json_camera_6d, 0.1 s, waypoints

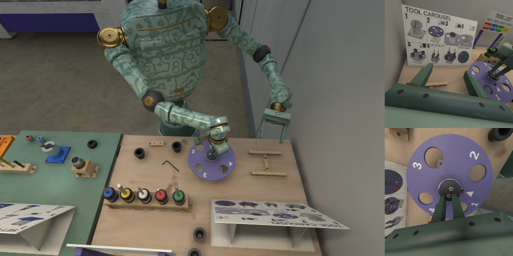R 107 115 929, 3 59 81, -46 -71 54, 16. L 345 43 877, -29 94 -18, -94 -25 21, 75. Base. Camera 971, -3 -59 -81
{"right": {"position": [0.107, 0.115, 0.929], "rotation": [-0.889, 0.387, -0.244, -0.456, -0.711, 0.535], "gripper": 0.016}, "left": {"position": [0.345, 0.043, 0.877], "rotation": [-0.152, -0.233, -0.961, -0.945, -0.250, 0.210], "gripper": 0.075}, "base": [0.000, 0.000, 0.000]}

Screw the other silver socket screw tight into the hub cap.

{"right": {"position": [0.107, 0.114, 0.930], "rotation": [-0.638, 0.635, -0.436, -0.769, -0.503, 0.394], "gripper": 0.016}, "left": {"position": [0.345, 0.044, 0.877], "rotation": [-0.152, -0.233, -0.961, -0.945, -0.250, 0.211], "gripper": 0.075}, "base": [0.000, 0.000, 0.000]}
